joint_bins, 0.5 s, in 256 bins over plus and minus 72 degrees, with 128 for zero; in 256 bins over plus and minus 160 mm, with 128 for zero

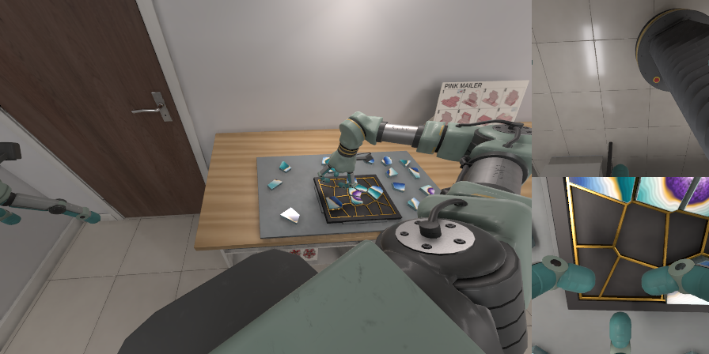R joints 49 85 -65 106 -125 90 50, 358 -507 63, 0 0 -100, -57 82 0, 39, tips 0 -30 132, 23 13 132, -23 13 132. L joints 106 49 -81 120 -116 129 -62, 395 220 316, 0 0 -100, 0 -100 0, 142, tips 0 82 147, 71 -41 147, -71 -41 147. Torso joints 429. Base. Head -31 48. Camera 93 -42 612, 57 -34 -75, -51 -86 0

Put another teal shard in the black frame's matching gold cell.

155 97 107 120 118 142 44 80 128 128 128 128 128 128 128 128 128 129 128 128 128 128 128 128 255 128 128 128 128 128 128 128 128 128 126 128 128 128 128 128
